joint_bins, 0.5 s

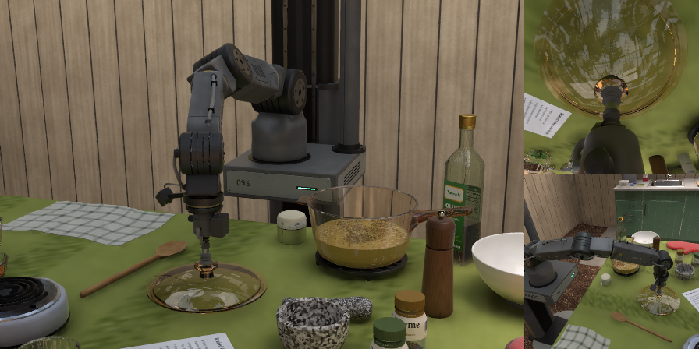R joints 5 69 33 48 -33 70 -69, 705 87 66, 0 0 -100, -100 2 0, 0. Torso joints 425. Camera 1843 626 575, -90 -34 -27, -35 94 -2

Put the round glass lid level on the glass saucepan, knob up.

131 89 144 145 131 155 140 0 128
